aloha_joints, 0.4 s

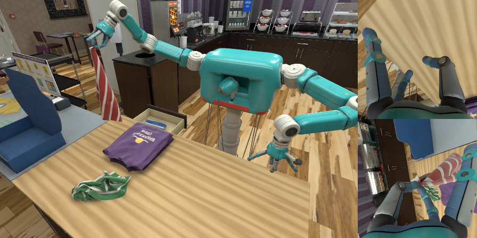R joints 77 95 -32 79 -112 97 60, 460 -644 1384, 57 -41 -71, -23 75 -62, 1, tips 0 -5 122, 96 0 108, 0 9 122, -96 0 109. L joints 61 67 -65 111 -97 84 68, 422 293 959, 0 0 -100, 98 19 0, 33, tips 0 23 123, 91 0 113, 0 -23 123, -96 0 108. Torso joints 508. Base. Camera 1112 249 1590, -71 -44 -55, -51 86 -2
[1.069, 1.161, -1.133, 1.943, -1.695, 1.464, 1.186, 0.26, 0.000, 0.023, 0.123, 0.091, 0.000, 0.113, 0.000, -0.023, 0.123, -0.096, 0.000, 0.108, 1.352, 1.656, -0.550, 1.375, -1.955, 1.697, 1.048, 0.01, 0.000, -0.005, 0.122, 0.096, 0.000, 0.108, 0.000, 0.009, 0.122, -0.096, 0.000, 0.109, 0.508, 0.000, 0.000, 0.000]

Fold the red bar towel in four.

[1.069, 1.161, -1.133, 1.941, -1.695, 1.464, 1.185, 0.25, 0.000, 0.023, 0.123, 0.095, 0.000, 0.110, 0.000, -0.023, 0.123, -0.096, 0.000, 0.108, 1.359, 1.642, -0.549, 1.384, -1.958, 1.701, 1.063, 0.00, 0.000, 0.000, 0.119, 0.096, 0.000, 0.109, 0.000, 0.000, 0.118, -0.096, 0.000, 0.109, 0.508, 0.000, 0.000, -0.001]
